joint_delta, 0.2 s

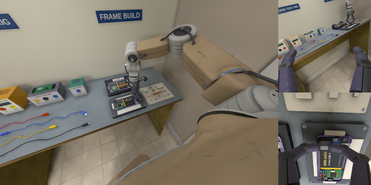R joints 104 30 -116 82 -71 13 -22, 451 -287 854, 0 0 -100, -96 26 0, 20, tips 0 -19 130, 0 17 131. L joints 106 136 -114 94 -59 74 92, 171 484 980, 72 -70 -7, -69 -68 -25, 126, tips 0 75 146, 0 -74 147. Torso joints 461. Base. Head -37 45. Camera 87 -47 1332, 56 -42 -71, -60 -80 0

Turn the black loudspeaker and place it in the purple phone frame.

R496501499499503497498485t500504498i500494497 B500500500 E501500
